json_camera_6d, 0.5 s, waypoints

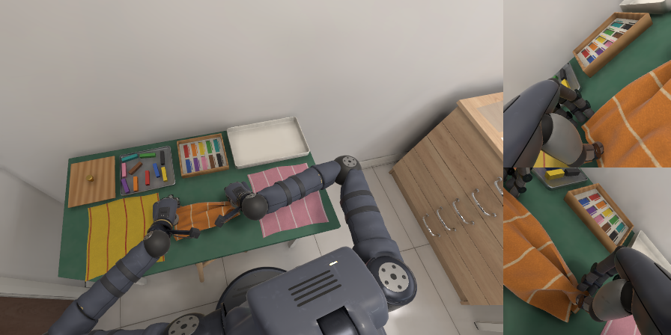R -62 127 933, -3 47 88, -50 -77 39, 2, tips 15 38 124, 21 54 126, 4 57 125, -13 50 121, -28 52 109. L -267 155 930, -6 25 97, 10 96 -24, 35, tips 14 -16 124, 21 -65 125, 4 -68 125, -13 -63 122, -28 -65 110. Base. Camera 924, 3 -47 -88
{"right": {"position": [-0.062, 0.127, 0.933], "rotation": [-0.865, 0.430, -0.259, -0.501, -0.771, 0.394], "gripper": 0.002, "thumb": [0.015, 0.038, 0.124], "index": [0.021, 0.054, 0.126], "middle": [0.004, 0.057, 0.125], "ring": [-0.013, 0.050, 0.121], "little": [-0.028, 0.052, 0.109]}, "left": {"position": [-0.267, 0.155, 0.930], "rotation": [0.993, -0.082, 0.082, 0.099, 0.965, -0.243], "gripper": 0.035, "thumb": [0.014, -0.016, 0.124], "index": [0.021, -0.065, 0.125], "middle": [0.004, -0.068, 0.125], "ring": [-0.013, -0.063, 0.122], "little": [-0.028, -0.065, 0.110]}, "base": [0.000, 0.000, 0.000]}

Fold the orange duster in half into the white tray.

{"right": {"position": [-0.063, 0.126, 0.935], "rotation": [-0.865, 0.430, -0.259, -0.501, -0.769, 0.396], "gripper": 0.001, "thumb": [0.015, 0.039, 0.124], "index": [0.021, 0.053, 0.125], "middle": [0.004, 0.057, 0.125], "ring": [-0.013, 0.051, 0.121], "little": [-0.028, 0.052, 0.109]}, "left": {"position": [-0.268, 0.155, 0.939], "rotation": [0.994, -0.081, 0.079, 0.100, 0.955, -0.278], "gripper": 0.000, "thumb": [0.017, -0.047, 0.117], "index": [0.020, -0.054, 0.122], "middle": [0.004, -0.062, 0.123], "ring": [-0.013, -0.063, 0.122], "little": [-0.028, -0.065, 0.110]}, "base": [0.000, 0.000, 0.000]}
